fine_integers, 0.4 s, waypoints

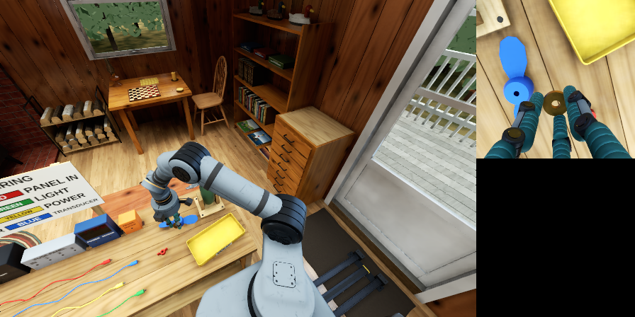R 515 205 124, 0 -1 -100, -91 -41 1, 30. Camera 14 133 929, 65 -32 -69, -44 -90 0
51495,20503,12407,26280,-17047,22,2982

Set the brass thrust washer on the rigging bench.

50122,22990,3485,26991,-16026,1,2265
